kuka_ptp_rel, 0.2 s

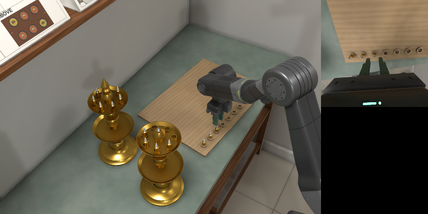R joints 36 46 73 0 61 -15, 482 -383 884, 0 0 -100, -34 -94 0, 25. Torso joints 411. Base. Camera 346 550 1912, 26 -65 -72, -94 -34 -4

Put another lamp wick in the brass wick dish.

PTP_REL {A1 0.02, A2 1.66, A3 0.76, A4 0.01, A5 -2.40, A6 -0.02}
